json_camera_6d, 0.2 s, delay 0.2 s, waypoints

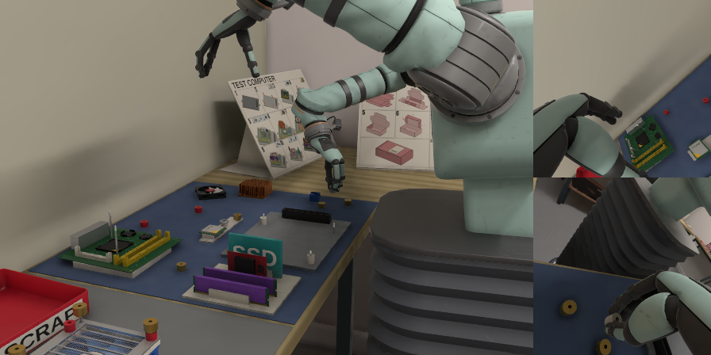R 155 20 1365, 1 96 29, 38 26 -89, 6, tips 13 30 105, 20 49 105, 5 49 105. L -68 -194 1066, 1 96 27, 96 7 -28, 81, tips 13 10 103, 18 -89 104, 3 -90 105. Base. Camera 449, 0 -96 -27
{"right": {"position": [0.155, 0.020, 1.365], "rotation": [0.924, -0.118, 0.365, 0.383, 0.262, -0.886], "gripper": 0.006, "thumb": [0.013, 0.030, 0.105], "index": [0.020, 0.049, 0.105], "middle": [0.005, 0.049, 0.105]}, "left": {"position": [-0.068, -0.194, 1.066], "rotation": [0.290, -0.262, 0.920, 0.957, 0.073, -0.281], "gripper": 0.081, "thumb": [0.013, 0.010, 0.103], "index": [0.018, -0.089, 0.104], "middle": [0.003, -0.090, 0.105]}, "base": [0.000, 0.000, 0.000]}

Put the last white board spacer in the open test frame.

{"right": {"position": [0.149, 0.029, 1.309], "rotation": [0.924, -0.107, 0.366, 0.382, 0.256, -0.888], "gripper": 0.000, "thumb": [0.014, 0.035, 0.103], "index": [0.020, 0.047, 0.105], "middle": [0.005, 0.047, 0.105]}, "left": {"position": [-0.068, -0.193, 1.066], "rotation": [0.290, -0.263, 0.920, 0.957, 0.074, -0.281], "gripper": 0.081, "thumb": [0.013, 0.010, 0.103], "index": [0.018, -0.089, 0.104], "middle": [0.003, -0.090, 0.105]}, "base": [0.001, 0.000, 0.000]}
